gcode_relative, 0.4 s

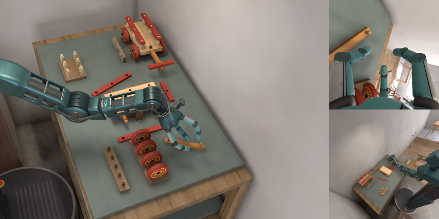R 705 -292 914, 50 -63 -59, -14 -74 66, 58, tips 0 -45 153, 29 17 153, -29 17 153. Base. Camera 235 -985 2040, 29 58 -76, 92 -37 7

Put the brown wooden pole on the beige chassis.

G91 G1 X2.1 Y7.9 Z-1.4 A3.6 B-0.8 C0.3 S33.8
M100 (thumb) 0.0 11.9 -0.9
M100 (index) -3.9 -2.7 -0.9
M100 (middle) 3.8 -2.7 -0.9
